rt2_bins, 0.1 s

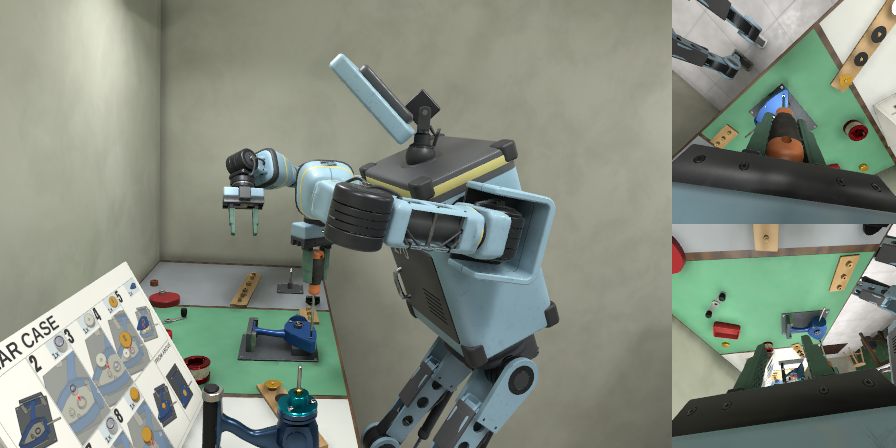R 470 -287 230, 1 56 -83, -100 2 -1, 48. L 355 41 201, -1 1 -100, 91 42 0, 32. Base. Camera 660 1098 540, -30 -93 -19, -95 30 7

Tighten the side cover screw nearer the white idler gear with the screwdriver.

0 128 128 128 128 128 128 143 128 128 128 128 128 172 255 128 128 128
